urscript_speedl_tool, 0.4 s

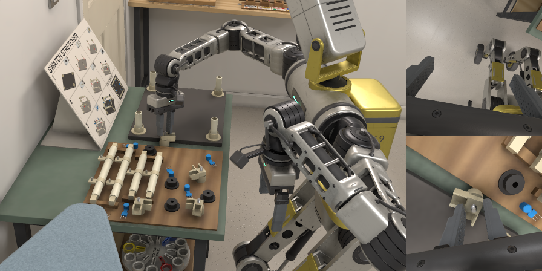R -75 867 1404, -2 99 -13, -74 -10 -67, 26. L 175 696 850, 0 100 0, -11 0 99, 110. Base. Camera 920, 3 53 85, 100 -5 0

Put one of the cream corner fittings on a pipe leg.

speedl(in_tool([0.000, 0.000, 0.000, 0.00, 0.00, 0.00]), a=5) # right
rq_move(255) # right
speedl(in_tool([0.000, 0.000, 0.000, 0.00, 0.00, 0.00]), a=5) # left
rq_move(0) # left
set_base([0.000, 0.000, 0.000])
